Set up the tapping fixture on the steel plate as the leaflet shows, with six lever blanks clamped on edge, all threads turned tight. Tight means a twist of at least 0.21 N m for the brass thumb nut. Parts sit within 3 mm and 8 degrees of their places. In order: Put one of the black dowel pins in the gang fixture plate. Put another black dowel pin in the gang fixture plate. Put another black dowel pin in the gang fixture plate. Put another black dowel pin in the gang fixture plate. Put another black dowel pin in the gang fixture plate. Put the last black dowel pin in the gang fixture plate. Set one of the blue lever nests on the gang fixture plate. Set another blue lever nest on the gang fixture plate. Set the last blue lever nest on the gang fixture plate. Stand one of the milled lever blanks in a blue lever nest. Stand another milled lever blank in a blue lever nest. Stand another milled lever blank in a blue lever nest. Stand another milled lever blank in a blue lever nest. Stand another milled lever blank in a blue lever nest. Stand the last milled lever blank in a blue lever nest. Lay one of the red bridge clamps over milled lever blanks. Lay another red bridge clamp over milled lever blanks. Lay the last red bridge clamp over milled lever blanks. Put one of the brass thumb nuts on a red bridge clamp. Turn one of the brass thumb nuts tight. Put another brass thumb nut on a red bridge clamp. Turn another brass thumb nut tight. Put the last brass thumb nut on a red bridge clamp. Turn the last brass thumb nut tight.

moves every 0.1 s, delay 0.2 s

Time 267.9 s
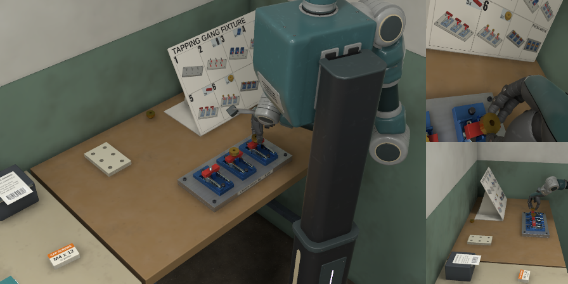C539 R536772593500600505511495599019t510530623i524566625m506562624r490543556l478542551e611734537

R492498504500544500500t503497501i500501500e454501520
R494496504500526500500t504497501m500503501e470499511
R495494503500508500500t505498500i500503500m500503500
R497492501500493500500t504499500i500503500m500503500
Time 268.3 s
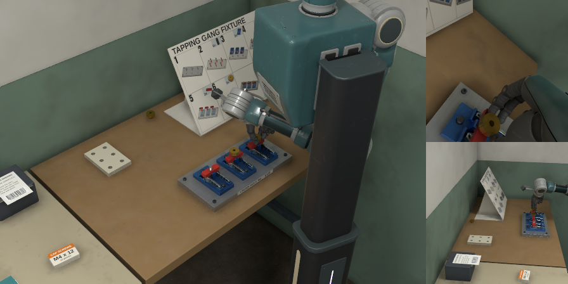C539 R535772592504600504575495566019t506529623i524566625m506561624r490543556l478542551e587736535

R497490500500483500500t504496500i500507500m500507500r500499501l500500501e518502511
R498491499500475500500t505495500i500505500m500509500r500498503e528502513
R499494499500474500500t505495500r500498506l501498505e530501512
R499497498500483500500r500500505l500499503
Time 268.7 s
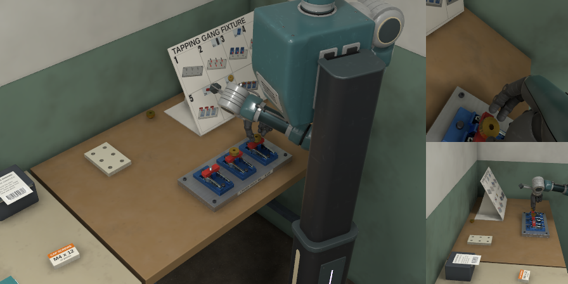C539 R535770593504600504574495567028t510525624i524570625m506566624r490543556l478542551e587736537

R499499498500493500500m500501501r500499503l501498505
Rr500500502l500499504
Rr500500502
R499501499500496500500t500502501i500499501m500498500r500499504l500500502
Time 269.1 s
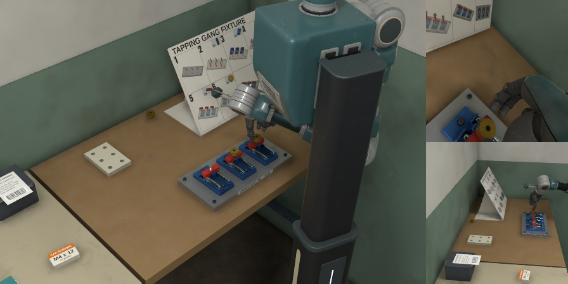C539 R535768593503600504555495583038t515520624i524573625m506574625r490542562l478540556e596737540

R498504497500482500500t500505500i500499500m500498499r500499503
R498507495501467499500t500502500i500499500m500499500
R500505496501458499500i500499500e552492523
R501503497500460500500t500502500i500497500m500498500e550489527
